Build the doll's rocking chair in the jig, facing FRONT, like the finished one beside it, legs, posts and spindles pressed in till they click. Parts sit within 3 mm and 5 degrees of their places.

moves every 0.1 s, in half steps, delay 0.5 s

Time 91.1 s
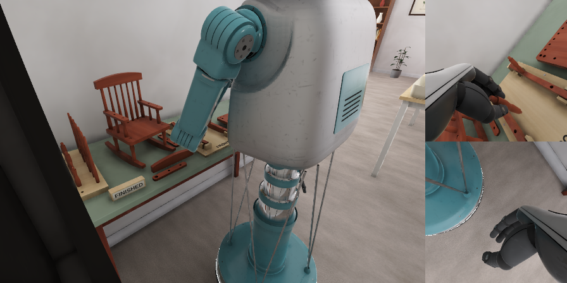C529 R613698474550574455444567549030t515524624i521569625m504569625e623577492 L500591488490599509550513414009t516466624i524441625m507443625e484579406

hold
hold
hold
L506512513502500503500t501487496i499508497m499504498e496494512
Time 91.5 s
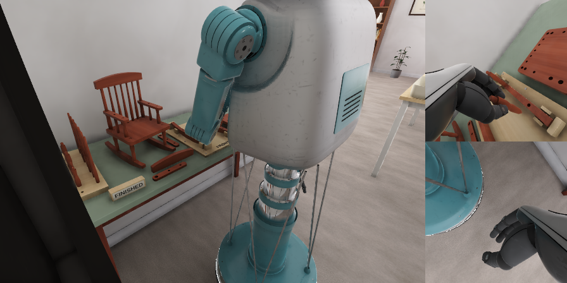C529 R613698474550574455444567549030t515524624i521569625m504569625e623577492 L512598501490599509546512412009t516466624i524441625m507443625e493578415

L512520523503498505500e492488524
L510518520t501486496m500505498e491486523
L504510507501500502500e489490512
L502506499e487494506
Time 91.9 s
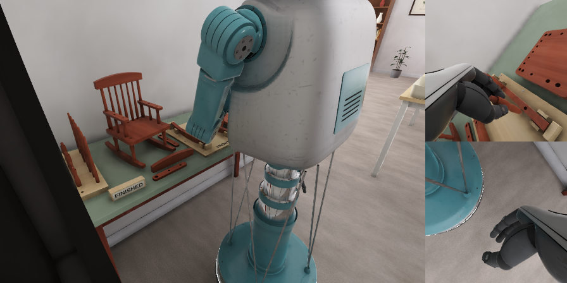C529 R613698473550574455444567549030t515524624i521569625m504569625e623577492 L513599502490599510546513412009t516466624i524441625m507443625e493578416

L501504497e488494503
L502506496e494498502
L502506496499500498500e497500499
L497506502494500494500e493496507
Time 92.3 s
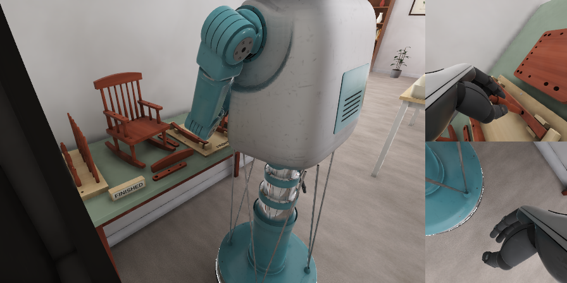C529 R613698474550574455444567549030t515524624i521569625m504569625e623577492 L515602505488599511547515413008t516465624i524441625m506443625e492576419

L491506508490500492500e488488515
L488506510488500489500e486484519
L489508509488500489500e485484517
L491510508489500490500e485486514
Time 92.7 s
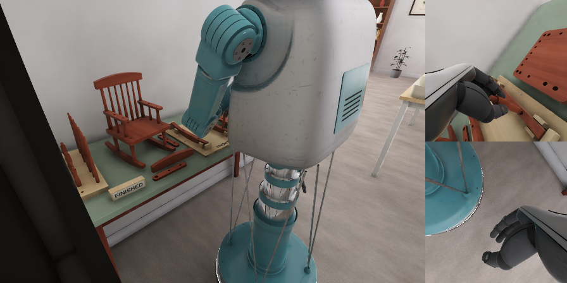C529 R613698473550574455444567549030t515524624i521569625m504569625e623577492 L515603505487599511547516413008t516465624i524441625m507443625e490575420

L492512505491500494500e488490510
Le493494504
hold
hold
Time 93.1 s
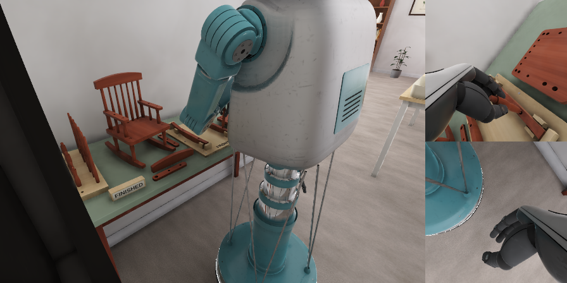C529 R613698473550574455444567549030t515524624i521569625m504569625e623577492 L514603506492600506547509412008t516465624i524441625m507443625e487573423

hold
L490500507497500499500e488488510
L483490514494500499500e476476522
L484490513e480480517
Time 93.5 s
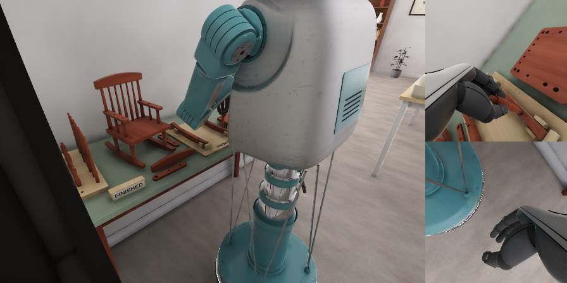C529 R613698473550574455444567549030t515524624i521569625m504569625e623577492 L513603508497600502547503412008t516465624i524441625m507443625e485570426

hold
L500498500
hold
hold
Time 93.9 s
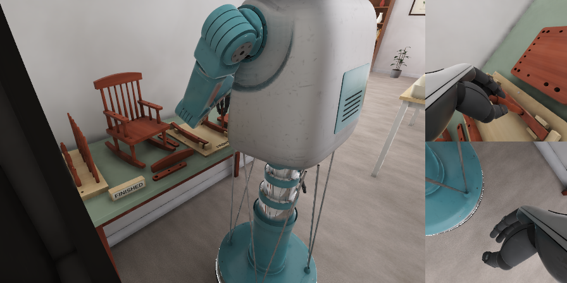C529 R613698473550574455444567549030t515524624i521569625m504569625e622577492 L512602508497600500547502412008t516465624i524441625m507443625e484569426

hold
L500502500
L500504500
L500506500
L500506500
L500506500
